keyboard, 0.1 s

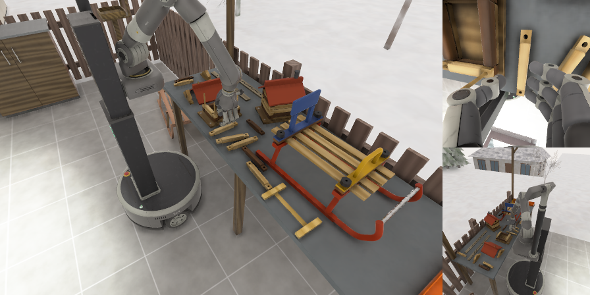R -1 770 1033, -13 97 20, 52 24 -82, 37, tips 0 -31 175, 30 31 177, 0 30 177, -30 30 178. Base. Camera 867, -1 69 72, 100 2 0

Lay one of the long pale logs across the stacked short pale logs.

> f16 w1 x10 thumb 0 8 -3 index 0 -4 -1 middle 0 -4 -1 ring 0 -3 -1
